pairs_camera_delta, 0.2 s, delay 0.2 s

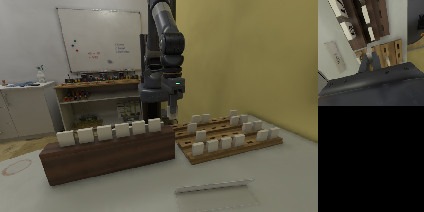R 48 11 533, 3 94 33, -27 -31 91, 12. Base. Camera 359, -3 -95 -32

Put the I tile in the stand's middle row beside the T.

position x=-95 y=+2 z=-22 rotation rx=-0.1 ry=+0.0 rz=+0.2 grip=-12
